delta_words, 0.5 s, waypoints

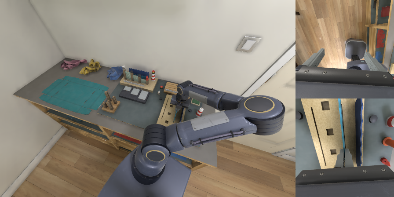R 204 654 423, 2 100 5, 94 0 -35, 2. L -587 249 -45, 0 100 0, 54 0 84, 110. Base. Head -57 51. Camera 747, 0 78 62, 100 0 0

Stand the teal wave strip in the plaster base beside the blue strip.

R down 6 tipaway 0 close 2 L right 0 B500500500
